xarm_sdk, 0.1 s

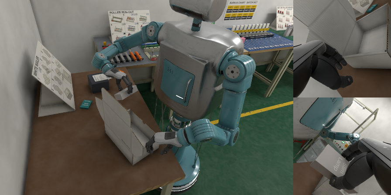R 323 -166 161, -6 53 -85, -17 83 53, 48, tips 15 16 124, 21 78 125, 4 79 125. L 418 189 113, 14 -15 -98, -66 72 -21, 29, tips 15 -25 124, 21 -69 125, 4 -69 125. Base. Camera 789 501 766, -53 -58 -62, -77 64 7
right.set_servo_cartesian([323.1, -165.9, 160.6, 147.8, 2.3, -170.1])
right.set_gripper_position(425)
right.move_thumb(15.2, 15.5, 124.0)
right.move_index(21.2, 78.1, 125.1)
right.move_middle(3.7, 78.9, 125.1)
left.set_servo_cartesian([417.6, 189.4, 113.3, -167.9, 0.2, -137.6])
left.set_gripper_position(259)
left.move_thumb(15.1, -24.6, 124.1)
left.move_index(21.0, -68.7, 125.0)
left.move_middle(3.7, -69.1, 124.9)
base.move(0.0, 0.0, 0.0)

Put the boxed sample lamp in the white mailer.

right.set_servo_cartesian([344.6, -114.3, 153.3, 153.5, 2.3, -171.7])
right.set_gripper_position(293)
right.move_thumb(15.8, 35.5, 120.1)
right.move_index(20.5, 65.4, 123.2)
right.move_middle(3.9, 70.4, 123.2)
left.set_servo_cartesian([417.6, 189.5, 113.3, -167.8, 0.2, -137.6])
left.set_gripper_position(258)
left.move_thumb(15.2, -24.4, 124.1)
left.move_index(21.0, -68.8, 125.0)
base.move(-0.1, 0.0, 0.0)
